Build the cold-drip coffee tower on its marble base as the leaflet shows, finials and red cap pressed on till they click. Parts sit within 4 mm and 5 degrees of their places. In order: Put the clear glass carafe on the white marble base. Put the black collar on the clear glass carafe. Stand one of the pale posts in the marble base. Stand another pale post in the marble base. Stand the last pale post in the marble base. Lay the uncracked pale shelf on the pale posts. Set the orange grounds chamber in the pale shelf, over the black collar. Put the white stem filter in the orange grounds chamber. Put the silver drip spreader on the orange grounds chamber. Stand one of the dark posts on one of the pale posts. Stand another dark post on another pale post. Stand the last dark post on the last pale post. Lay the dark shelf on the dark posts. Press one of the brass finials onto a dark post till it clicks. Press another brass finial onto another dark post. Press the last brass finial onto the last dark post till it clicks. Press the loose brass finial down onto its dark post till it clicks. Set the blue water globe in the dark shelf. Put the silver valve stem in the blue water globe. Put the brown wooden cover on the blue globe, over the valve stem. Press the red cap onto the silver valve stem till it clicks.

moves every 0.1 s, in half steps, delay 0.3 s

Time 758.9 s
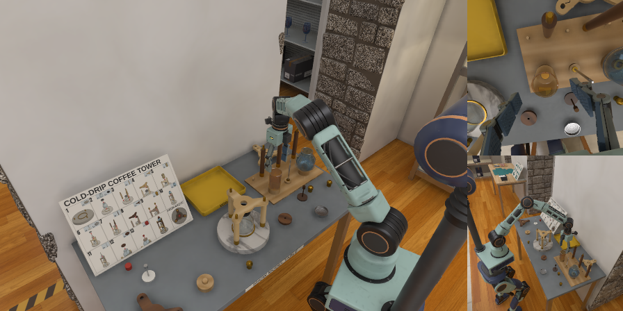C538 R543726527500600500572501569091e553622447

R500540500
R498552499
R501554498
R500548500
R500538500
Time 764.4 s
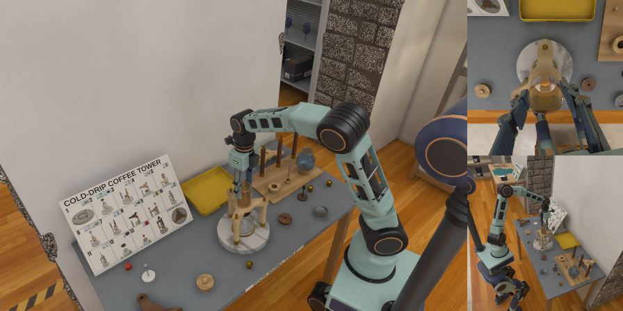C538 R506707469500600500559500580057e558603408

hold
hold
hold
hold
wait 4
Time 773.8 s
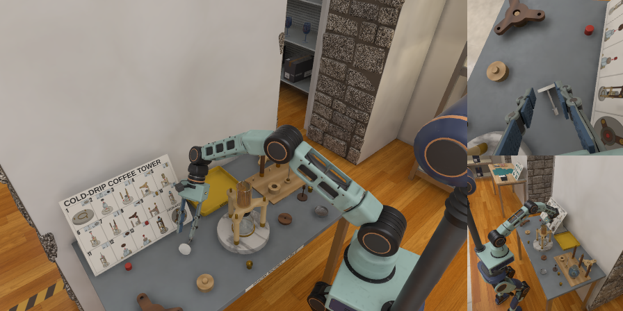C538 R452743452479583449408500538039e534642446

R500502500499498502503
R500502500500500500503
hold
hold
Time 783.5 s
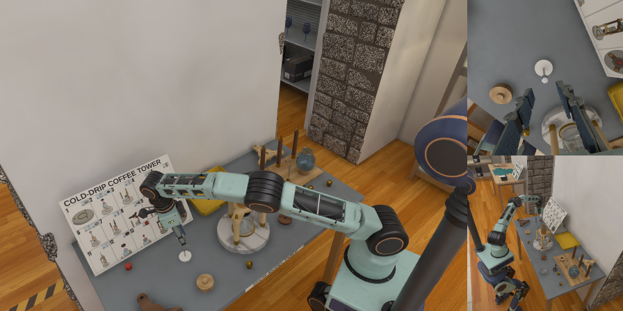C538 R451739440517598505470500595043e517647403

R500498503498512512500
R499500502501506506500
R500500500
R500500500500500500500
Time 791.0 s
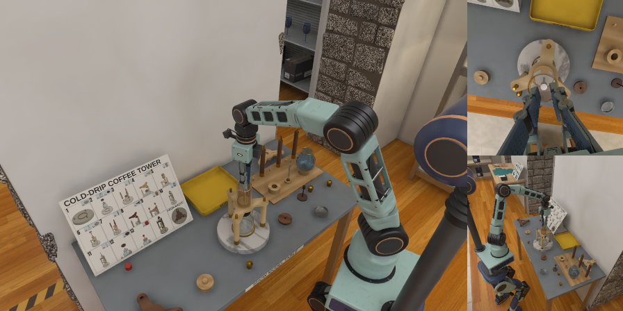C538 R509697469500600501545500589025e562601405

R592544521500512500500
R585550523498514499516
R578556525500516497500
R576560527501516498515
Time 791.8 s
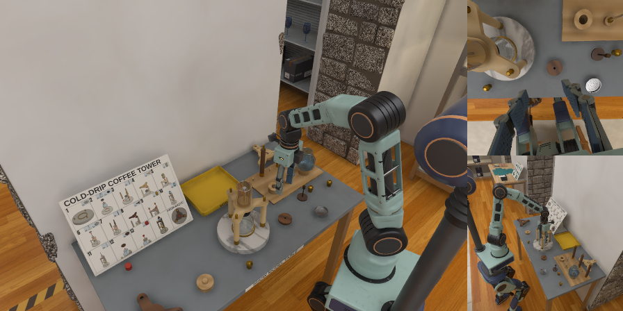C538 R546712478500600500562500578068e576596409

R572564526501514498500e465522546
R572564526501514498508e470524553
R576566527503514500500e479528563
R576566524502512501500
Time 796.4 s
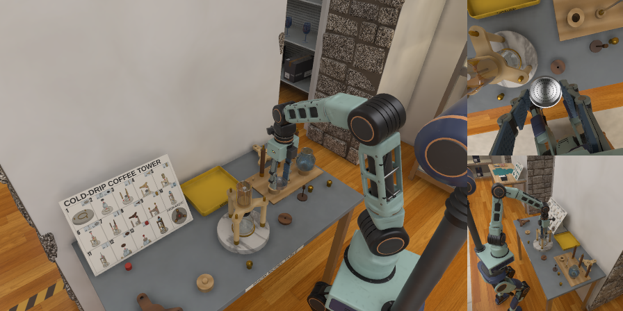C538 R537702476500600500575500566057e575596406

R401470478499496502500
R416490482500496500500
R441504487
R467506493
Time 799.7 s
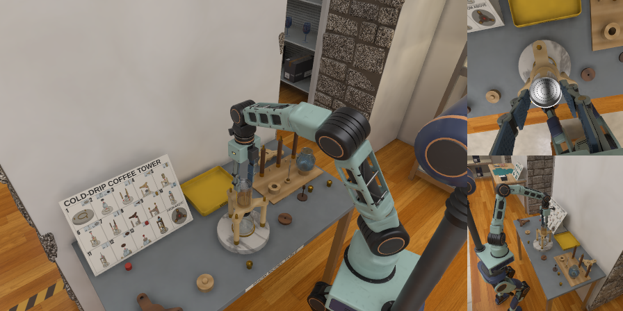C538 R506699469500600499573500569057e557603403

hold
hold
R505474509
R512450523500500500497
R529456553503504503500
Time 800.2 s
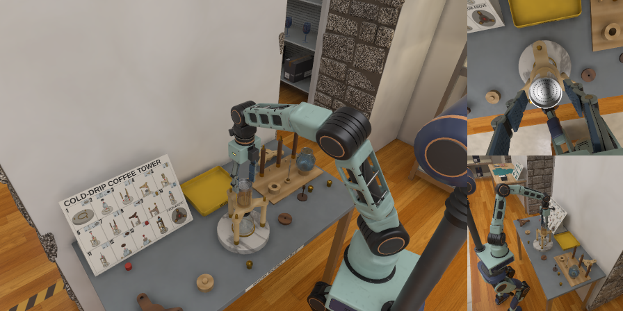C538 R506700469500600500573500569070e557603403

R543476580505510504496
R550492593506512505500e494506529
R550500593508512506500e489508532
R550504596508510506500e488510539
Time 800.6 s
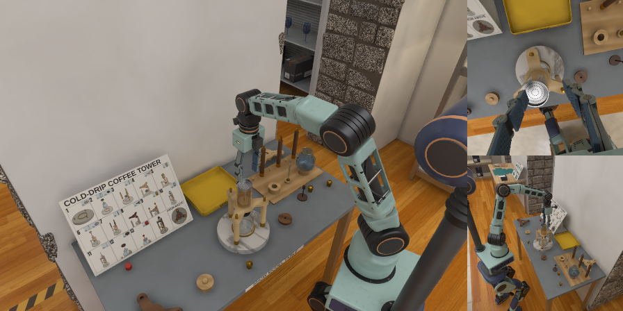C538 R511692477498600502574500567065e560602405

R550508596506510505496
R549512595507510504500
R550516593507508504500
R553518593506508502500
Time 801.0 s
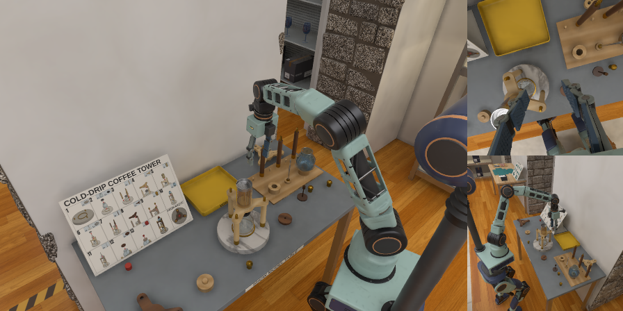C538 R522692498494600506580501561062e558604412

R554518594507508504496
R553516590509510505500e495526556
R554514589509512505500e497526554
R555516590509512505500e504526558
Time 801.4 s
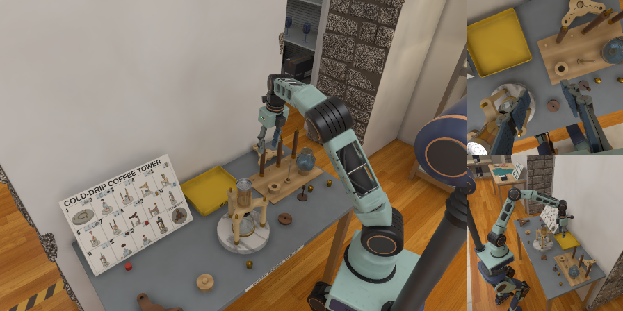C538 R533695519493599510583500555058e555608425

R557516591509512505497e508528559
R557516588510512503500
R557516591510512503500
R557516591509510505500
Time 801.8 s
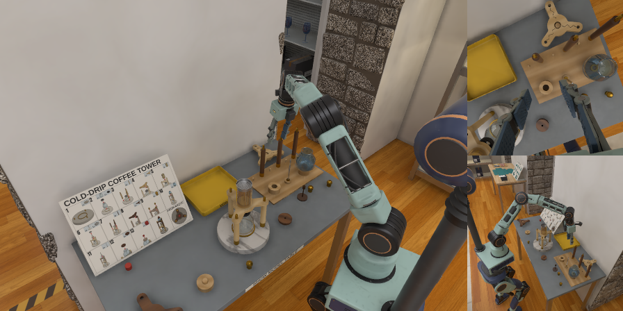C538 R545699538491598516588500548054e555614438

R557516591509510505497
R557514591510510503500
R555514590510510503500
R555514590510510503500e536556563
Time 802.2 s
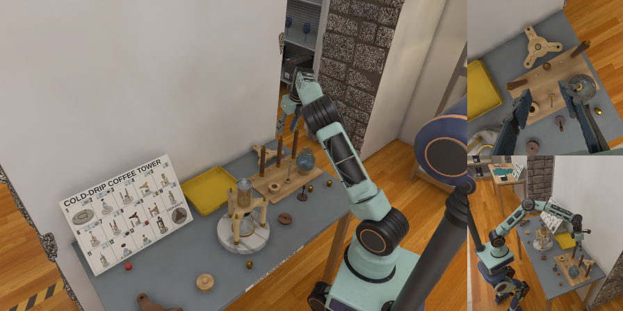C538 R558702558489597523591500541051e559622453

R551514583509510502500
R539512566509508502500
R529508550506506502497
R514502527
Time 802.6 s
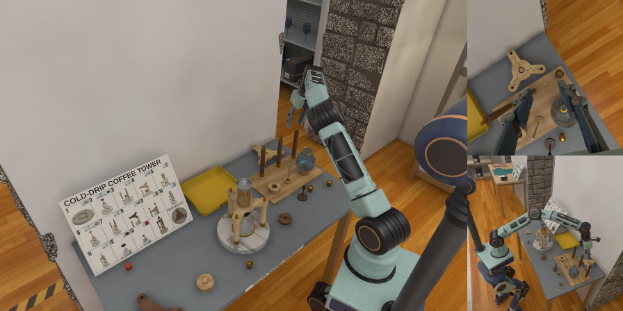C538 R570705577489595529594500534050e567633468

hold
R497498500503500500500
hold
R500500500
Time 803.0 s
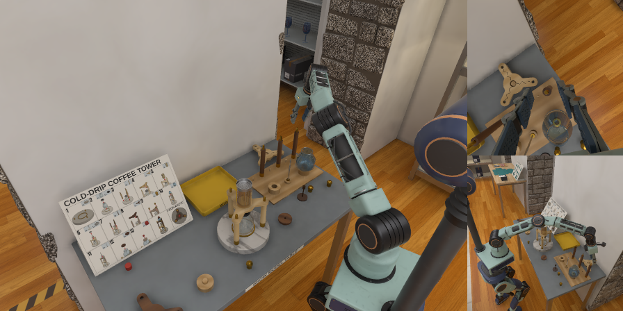C538 R575707586490594532595500531047e574642476

hold
hold
R500524500500500500489
R498548499
R497564500
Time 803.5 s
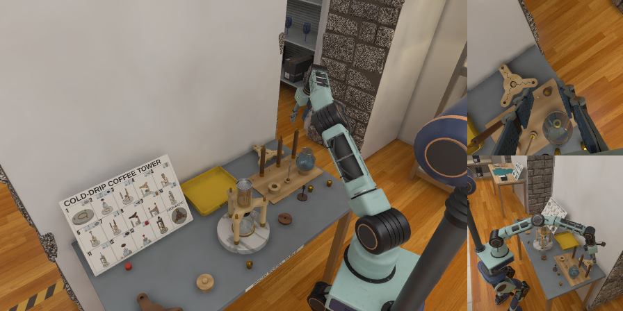C538 R575706586490594533595500530047e574641476

R499564502
R500566500
R501564498
R500558500
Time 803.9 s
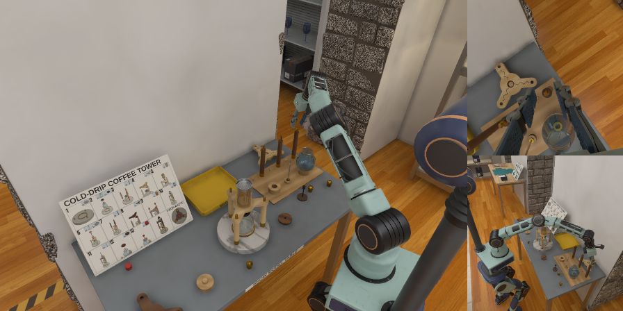C538 R575715586490594533595500531036e572643476

R500546500e492518506
R501528498e490514502
Re494504501
R500498500
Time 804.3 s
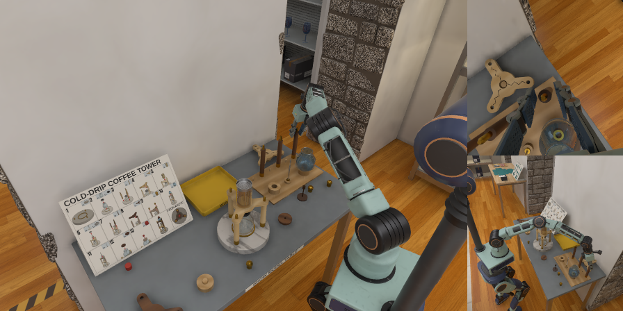C538 R575728586490594533595500531036e571647477

R500500500500500500475
hold
hold
hold
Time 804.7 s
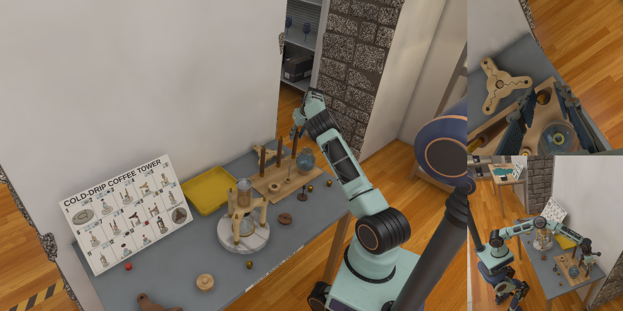C538 R575732586490594533595500530036e570649478

hold
hold
hold
hold
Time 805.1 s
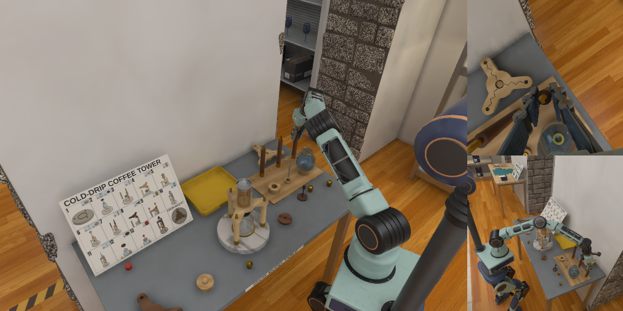C538 R575732586490594533595500530021e570649478

R499478502
R497456497
R490434481
R481428461500498500500
R468432438500492500500
R461446421498488499500
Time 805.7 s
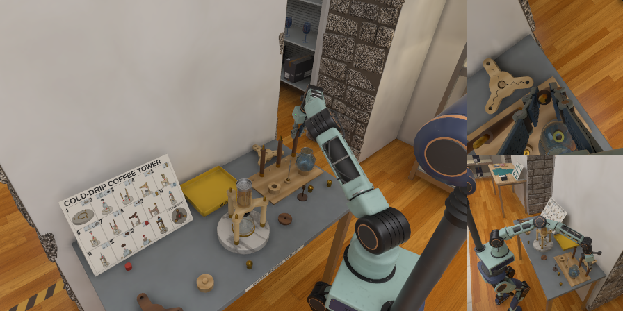C538 R575728586490594533595500530020e570647477

R455458413498490499500e467430426
R453464412497490500500e470438426
R449468411497490500500
R446468414498492499500
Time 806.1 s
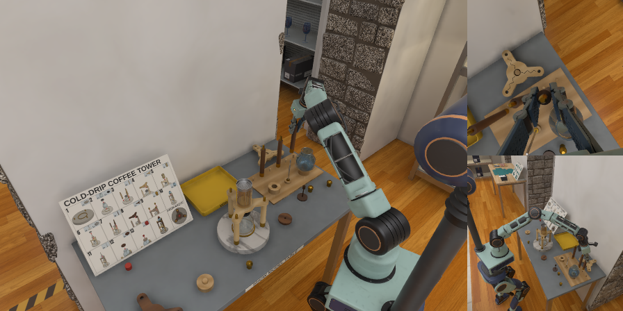C538 R568714574488594533594500535020e565631465

R442468416498492499500
R441466418497490500500
R438468421497488500500
R437470422498488499500e498468431
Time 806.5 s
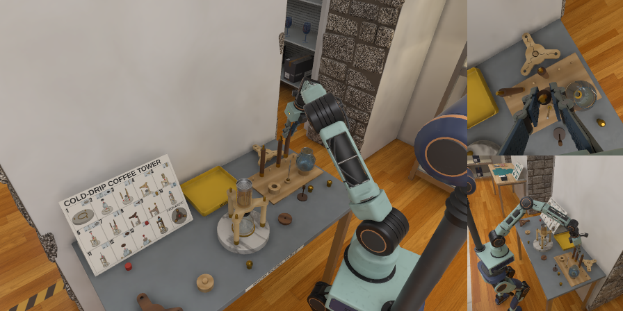C538 R557707555486594532591500541020e560618448

R434470422498490499500e499472432
R433470421498490499500e507474435
R435470425498490499500e510476441
R433470424499488502500e513478443
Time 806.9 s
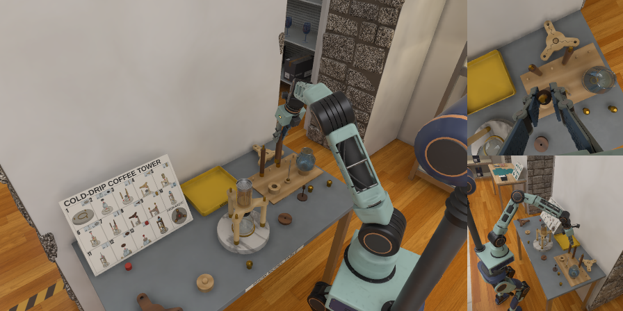C538 R544700537483594531587500549020e560608432

R432470426499490502500e516482449
R432470426498490499500e518484453
R432468428498488499500e517486457
R429466426499488502500
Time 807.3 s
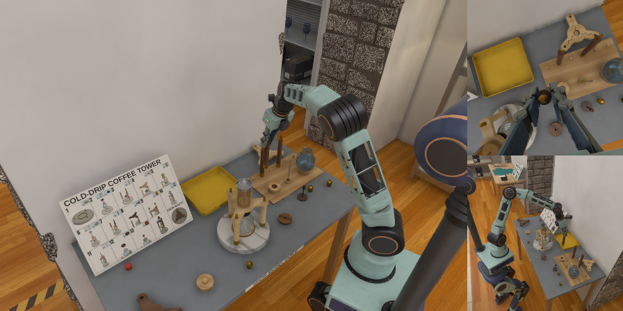C538 R529693520481594529583500555020e562603418

R431466427499488502500
R431466427500490500500
R432466431500492500500
R434464435500492500500
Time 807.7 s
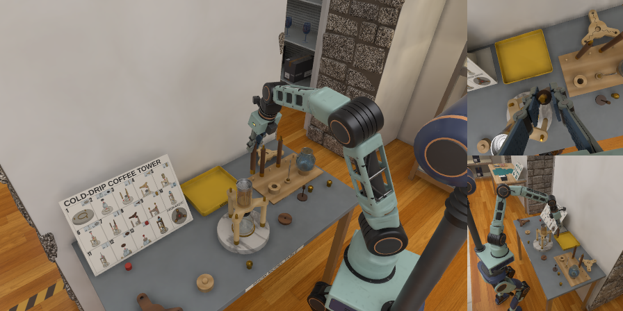C538 R515686504479594527579500562020e566600408

R447470448497492500500
R460478464e490502487
R477488481499498502500
hold
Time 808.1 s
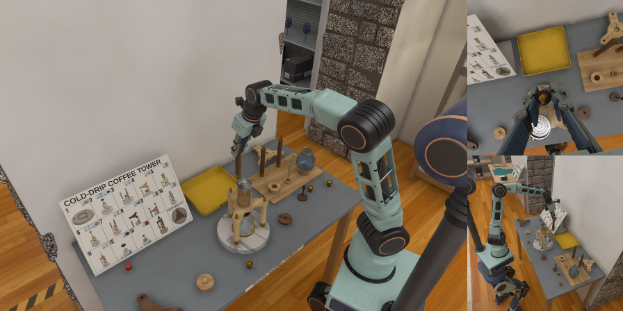C538 R500679489477594526574499567020e569598402

hold
hold
R500520500
R499540502
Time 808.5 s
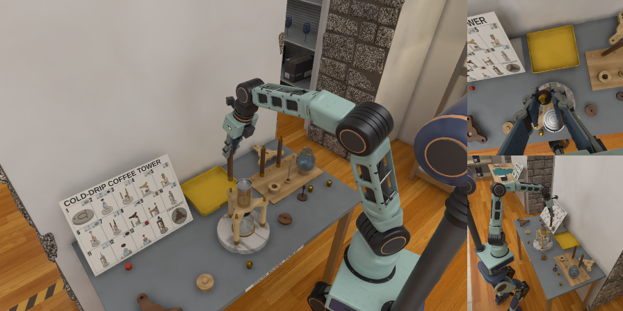C538 R494676484477594525573500569020e567598400

R499544504
R500538503
R502528501
R500520500
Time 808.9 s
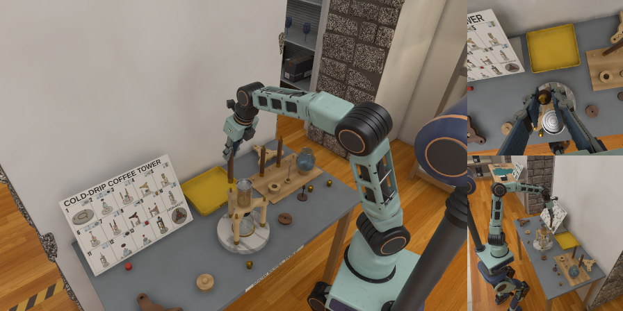C538 R494680484476594525573500569020e566599400

R500516497
R500516500
R500516500
R500516500
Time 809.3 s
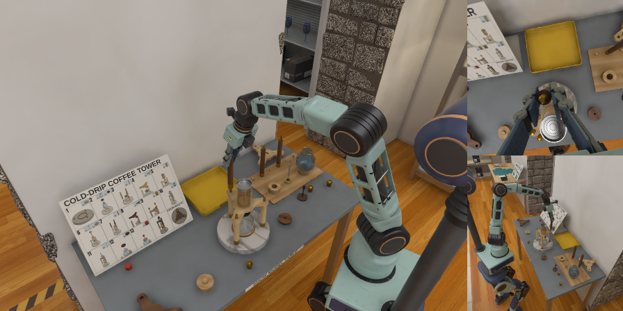C538 R494687484476594525573500569020e564600401

R500516500
R500514500
R500508500
hold
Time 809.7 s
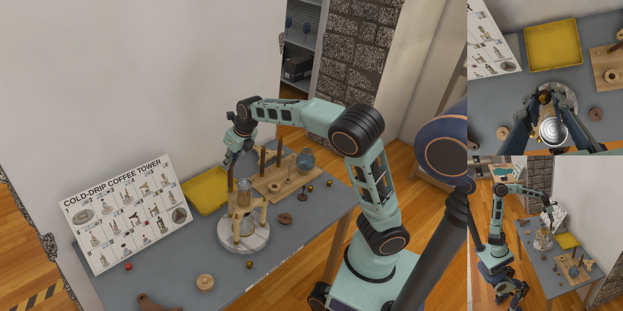C538 R494690484476594525573500569020e563600401

R500506500
hold
R500506500501498498513
hold
R500506500500500500500
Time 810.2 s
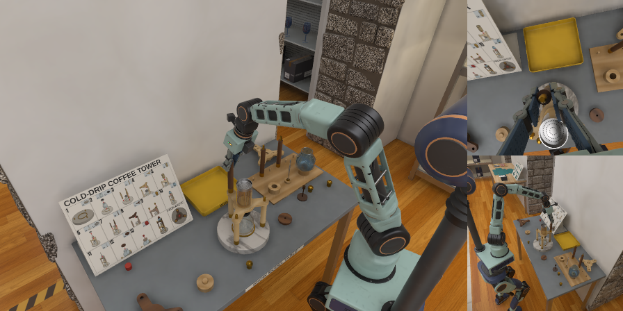C538 R494692484476594525573500569020e563600401

hold
hold
hold
R500468500
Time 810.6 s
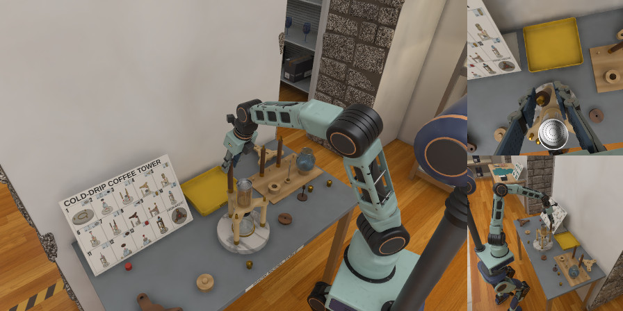C538 R494693484476594525573500569034e563600401

R500434500
R500408500e519494495
R503402505
R523424535497504497500
R546456567495508496503
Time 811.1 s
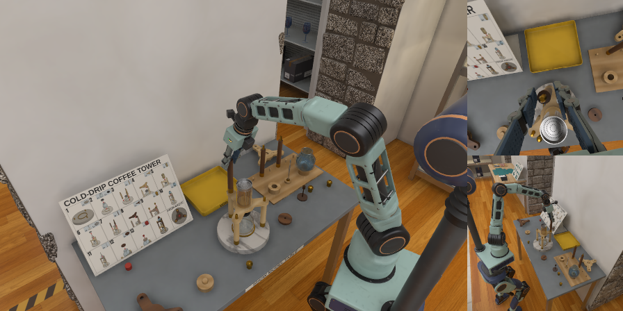C538 R494686484476594525572500569034e565599401

R559488585495508496500
R561508587497506497504
R561522587497508497500
R558532587495510496500e462524552
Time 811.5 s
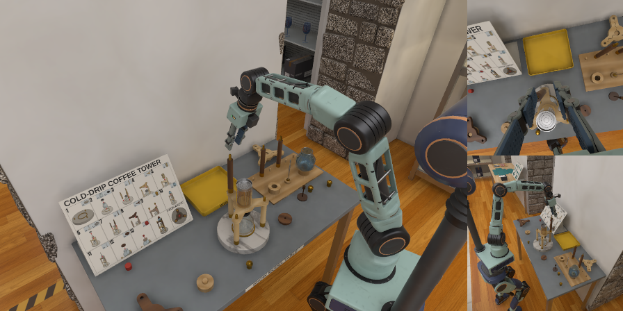C538 R499669492478594524574500567035e566599404

R558538587495510496500e460530558
R556542586497510495504
R556544583498510496500
R555546584497510497503
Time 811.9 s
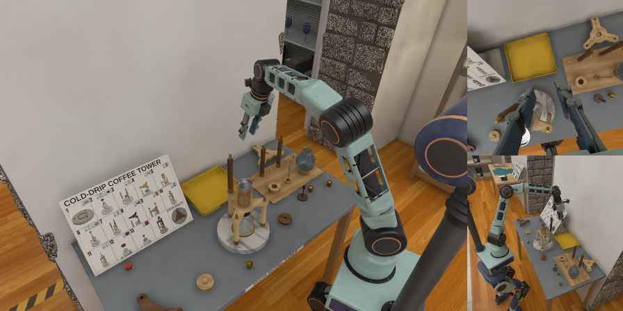C538 R512673510482596522578501562039e560603414

R553546580497510497500
R553548580497510497500
R555548581497510497500
R556546580497508497500e501554581
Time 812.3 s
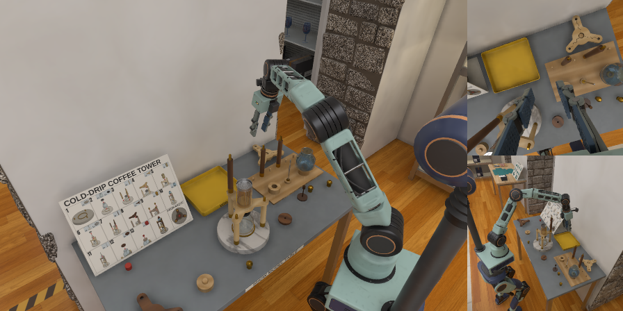C538 R525683529486597520583500556045e554611430

R556546580497508497500
R556548580497508497503
R556546577497508497503
R555544574498508499500
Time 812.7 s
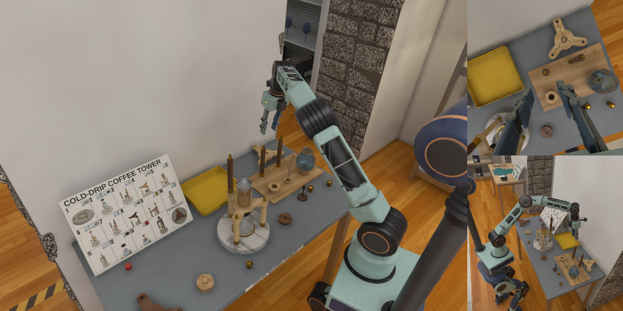C538 R536693546490598517586500551045e553622447

R546536561498508499500
R533526545
R517514524500502500500
R506504508
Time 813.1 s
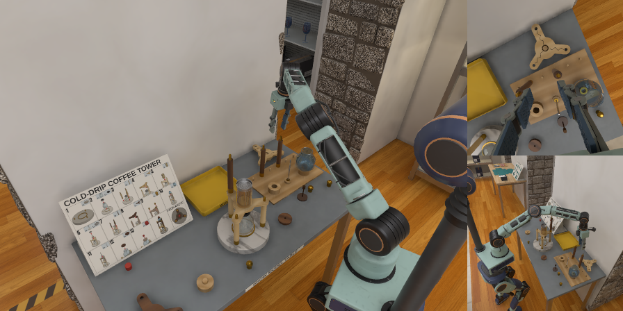C538 R549703563493599514589500545048e560636466

R499498502
hold
R500504500500500500487
R498524499
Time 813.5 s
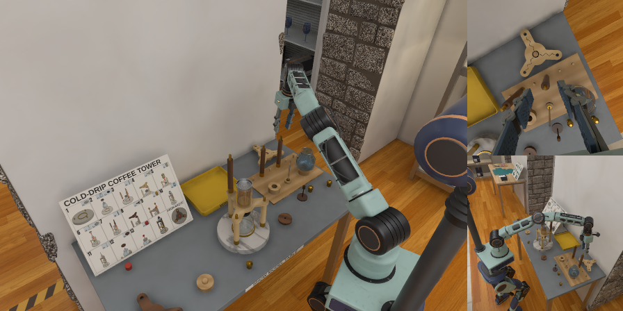C538 R553707569494599513590500543048e565643473

R497546497
R497560497
R501564498
R503564500e481518498
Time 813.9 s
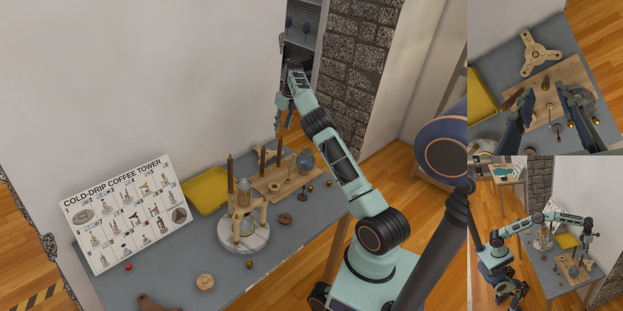C538 R553709569494599513590500543036e564643473

R500560500
R497556500
R500546500
R500526500
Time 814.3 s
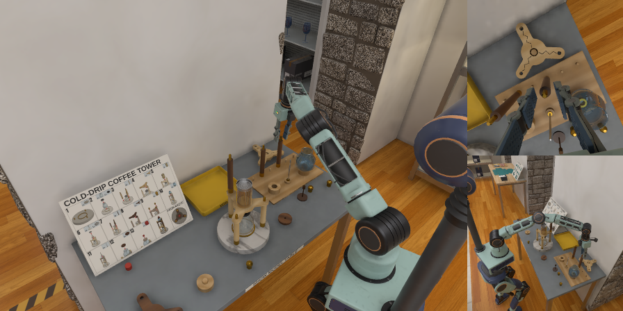C538 R553722569494599513590500543035e561646472

hold
hold
R501498498500500500475
hold
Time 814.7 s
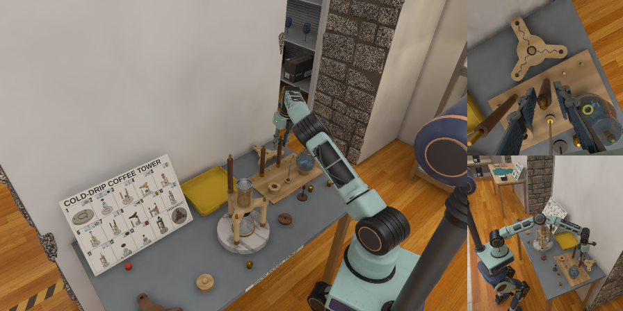C538 R553732569494599513590500543035e559649473

hold
hold
hold
hold
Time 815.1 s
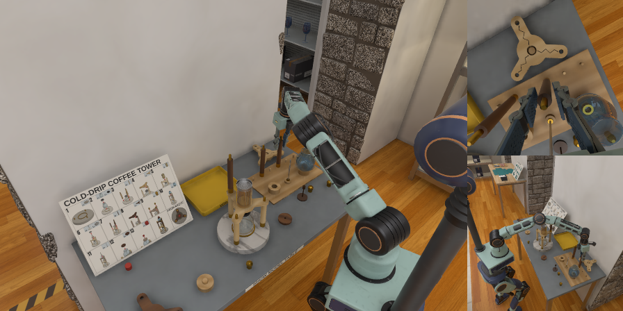C538 R553732569494599513590500543025e559649473

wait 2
R500480500
R498454499
R496428489502498501500
R490416474500496500500
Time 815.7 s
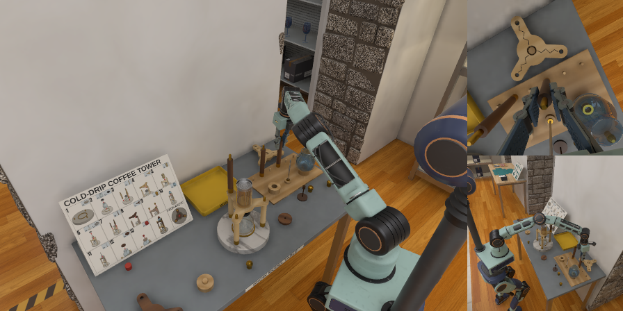C538 R553732569494599513590500543020e559649473

R483414452500490500500
R474422434500484500500
R471432422498478499500e478430430
R471436419498476499500e482436428
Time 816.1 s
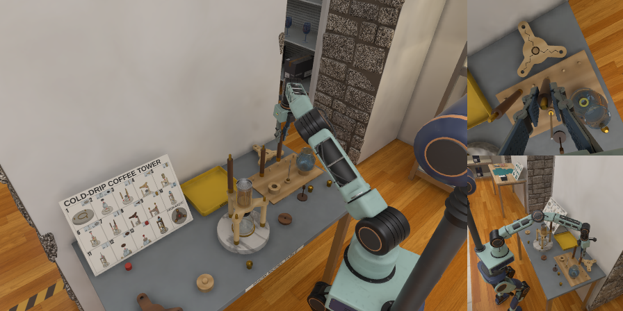C538 R552718566493599513590500544020e560642469

R469442415498476499500
R469444412498478499500
R468446414498478499500
R465446414497478500500
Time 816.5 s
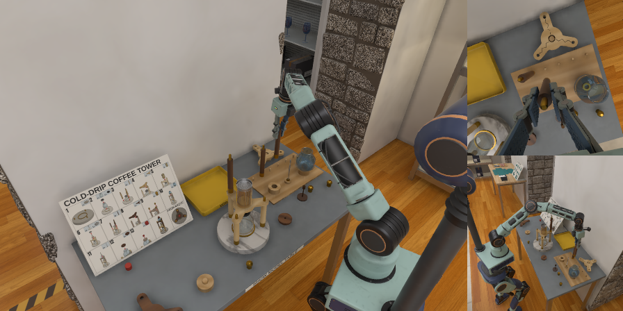C538 R546703551491599513582500557020e556626454

R465446414497480500500
R466446415498480499500e518460432
R465444414498480499500e522464433
R463444415498480499500e528466440
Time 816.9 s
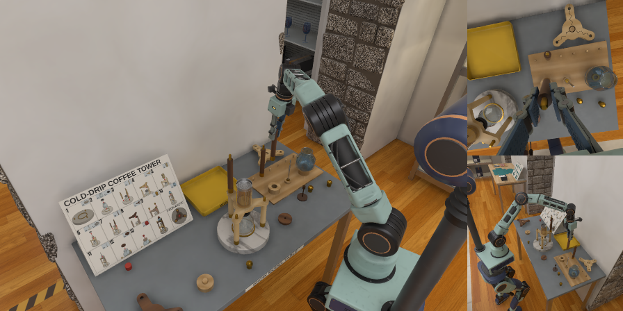C538 R539691532489599512572500570020e557612437

R464444418498478499500
R462446417498478499500
R459444417497478500500
R459444417497478500500
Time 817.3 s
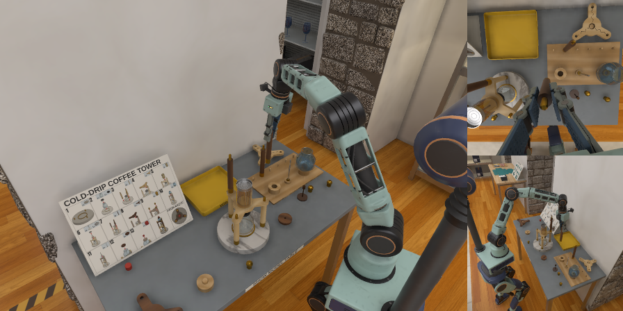C538 R532680513488599510561499580020e563604422

R459444417497478500500
R461448418500480500500
R458450419500478500500
R455456413497476500500
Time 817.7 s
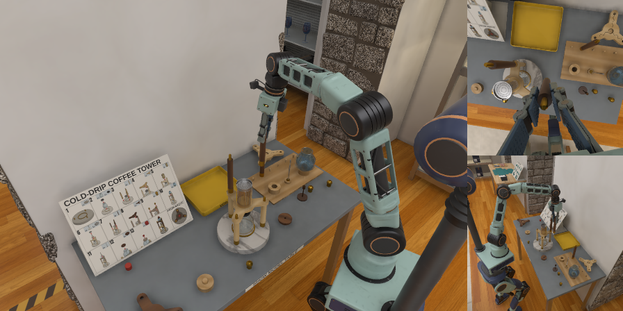C538 R523667495487599507546500589020e572598412

R453470412497472500500
R452486411500470500500
R453514412500468500500
R456540422499470502500
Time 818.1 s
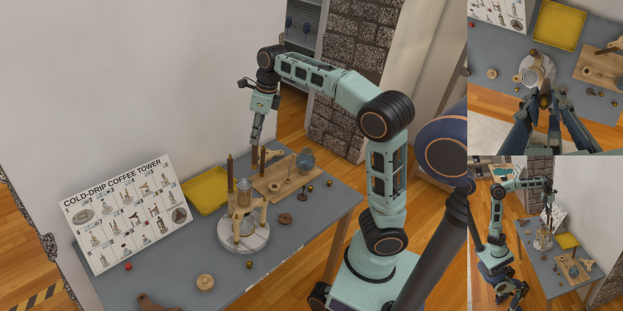C538 R514657477486599505531500595020e581595407

R461566437497472500500
R471576453497476500500
R480570471499482502500
R488554483500488500500
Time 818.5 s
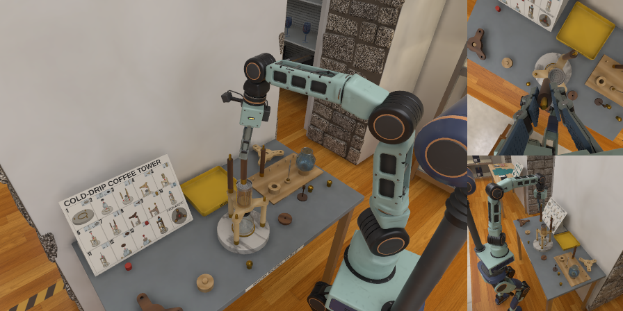C538 R504659458485599502508499600020e584594404

R495528493500494500500
R498510499
hold
hold
